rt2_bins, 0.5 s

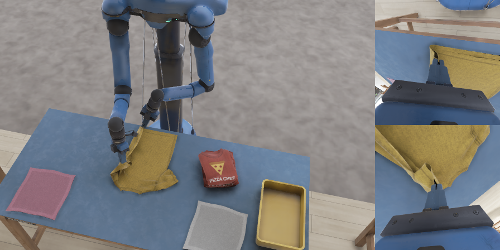R 596 -75 113, 27 13 -95, 56 79 27, 2. L 302 -49 60, 25 -33 -91, 21 94 -28, 3. Base. Camera 1587 454 1691, -63 -12 -77, -21 98 1

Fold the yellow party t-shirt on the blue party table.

0 128 172 102 117 132 106 255 124 142 115 104 137 145 252 128 128 128
